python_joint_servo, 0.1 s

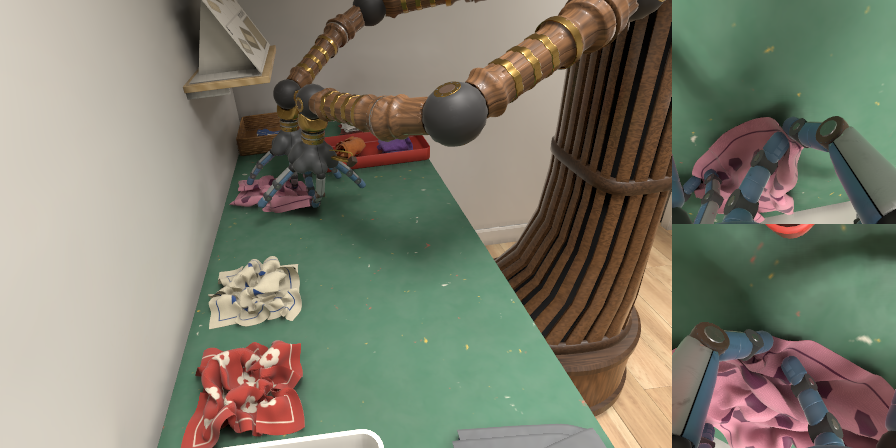R joints 24 86 -115 72 89 -63 -43, 812 -142 18, 8 -1 -100, -4 100 -2, 20, tips 0 -29 179, 140 0 161, 0 10 178, -140 0 161. L joints 30 71 -93 88 68 -78 -13, 751 54 54, 12 -10 -99, -29 95 -13, 0, tips 0 12 180, 146 0 157, 0 -5 172, -146 0 157. Torso joints 326. Base. Camera 705 1158 644, -1 -85 -52, -99 7 -10
right.servo_j([0.422, 1.496, -2.000, 1.254, 1.555, -1.094, -0.746])
right.gripper.move(0.020)
right.move_thumb(0.000, -0.029, 0.179)
right.move_index(0.140, 0.000, 0.161)
right.move_middle(0.000, 0.010, 0.178)
right.move_ring(-0.140, 0.000, 0.161)
left.servo_j([0.517, 1.245, -1.629, 1.528, 1.191, -1.356, -0.228])
left.gripper.move(0.000)
left.move_thumb(0.000, 0.012, 0.180)
left.move_index(0.146, 0.000, 0.157)
left.move_middle(0.000, -0.005, 0.172)
left.move_ring(-0.146, 0.000, 0.157)
torso.move(0.326)
base.move(0.000, 0.000, 0.000)

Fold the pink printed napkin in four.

right.servo_j([0.419, 1.493, -2.001, 1.249, 1.555, -1.092, -0.748])
right.gripper.move(0.028)
right.move_thumb(0.000, -0.019, 0.181)
right.move_index(0.140, 0.000, 0.160)
right.move_middle(0.001, 0.025, 0.184)
left.servo_j([0.517, 1.245, -1.629, 1.526, 1.191, -1.356, -0.229])
left.move_thumb(0.000, 0.003, 0.175)
left.move_middle(0.000, 0.008, 0.163)
